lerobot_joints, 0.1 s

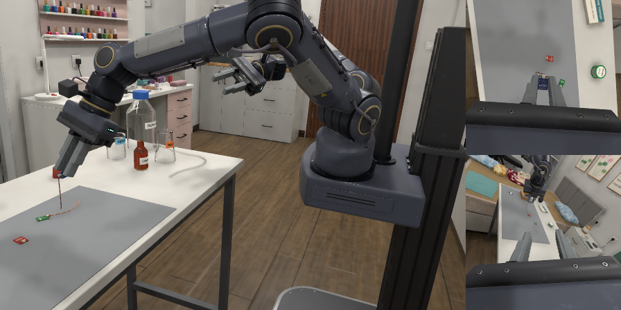R joints 18 51 64 127 9 -27 76, 406 139 278, 43 88 -20, 78 -25 58, 41. L joints 55 40 45 77 104 -56 92, 546 568 147, 28 40 -87, 96 -17 23, 17. Torso joints 510. Camera 10 1087 412, 33 -89 -31, -93 -36 5
{"right_j1.pos": 18.2, "right_j2.pos": 50.8, "right_j3.pos": 64.3, "right_j4.pos": 126.6, "right_j5.pos": 8.7, "right_j6.pos": -26.8, "right_j7.pos": 75.9, "right_grip.pos": 37, "left_j1.pos": 55.3, "left_j2.pos": 40.3, "left_j3.pos": 44.9, "left_j4.pos": 76.7, "left_j5.pos": 103.5, "left_j6.pos": -55.5, "left_j7.pos": 91.6, "left_grip.pos": 15, "t1.pos": 510.4}

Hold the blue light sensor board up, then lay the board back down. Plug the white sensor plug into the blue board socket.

{"right_j1.pos": 18.2, "right_j2.pos": 50.9, "right_j3.pos": 64.3, "right_j4.pos": 126.6, "right_j5.pos": 8.7, "right_j6.pos": -26.7, "right_j7.pos": 75.9, "right_grip.pos": 37, "left_j1.pos": 48.9, "left_j2.pos": 44.2, "left_j3.pos": 39.7, "left_j4.pos": 69.4, "left_j5.pos": 99.7, "left_j6.pos": -63.3, "left_j7.pos": 94.5, "left_grip.pos": 0, "t1.pos": 510.4}
